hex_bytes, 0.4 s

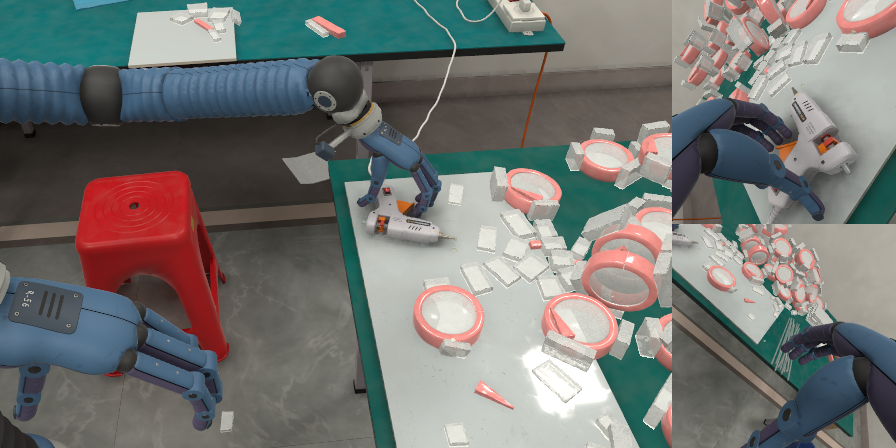R -175 448 268, 0 100 0, 99 0 12, 116, tips 15 -27 139, 23 111 142, 6 111 142, -11 111 137. L 96 713 806, 0 100 0, -98 0 20, 81, tips 16 6 142, 23 -89 142, 6 -92 142, -10 -90 137. Camera 742, 0 69 73, 100 -1 0

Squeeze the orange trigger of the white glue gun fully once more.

8008008008008008000008008008008008008008008008008008008008008008008008008006CE7F879781A80085D8007FE86F80080185C800
